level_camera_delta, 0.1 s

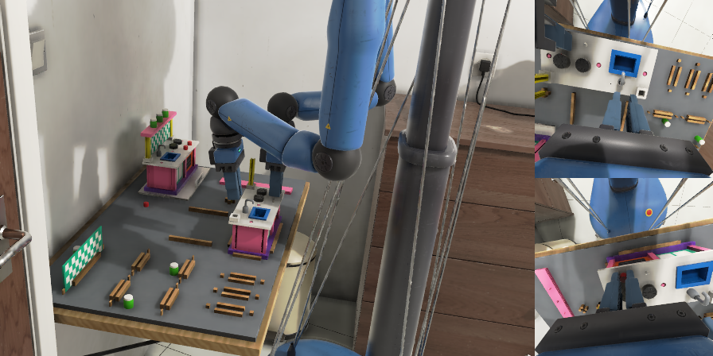R 66 658 1432, -1 100 -1, -18 -1 -98, 12. L -36 621 1322, 17 98 -3, -18 0 -98, 15. Base. Camera 1536, 3 40 92, 100 -7 0

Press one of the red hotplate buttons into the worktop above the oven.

R501514501500500500488 L500500500 B500500500
